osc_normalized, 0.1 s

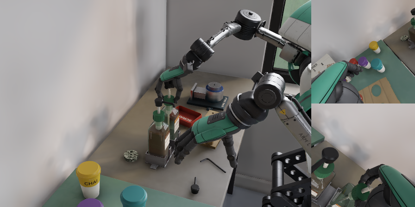R 563 33 195, 0 1 -100, 100 -6 0, 30, tips 14 24 124, 24 70 125, 6 69 125, -9 40 58, -21 40 53. L 362 473 317, 0 0 -100, -100 0 0, 96, tips 15 12 123, 21 -106 124, 4 -106 125, -13 -107 122, -28 -104 102. Base. Camera 294 1093 818, 25 -83 -51, -96 -29 0

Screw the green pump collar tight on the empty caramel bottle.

[0.002, -0.003, 0.000, -0.001, -0.001, -0.293, 0.68, 0.000, 0.000, 0.000, 0.000, 0.000, 0.000, 0.000, 0.000, 0.000, 0.000, 0.000, 0.000, -0.002, 0.004, -0.008, 0.000, 0.000, 0.000, 0.000, 0.000, 0.000, -1.00, 0.000, 0.000, 0.000, 0.000, 0.000, 0.000, 0.000, 0.000, 0.000, 0.000, 0.000, 0.000, 0.000, 0.000, 0.000, 0.000, 0.000, 0.000]
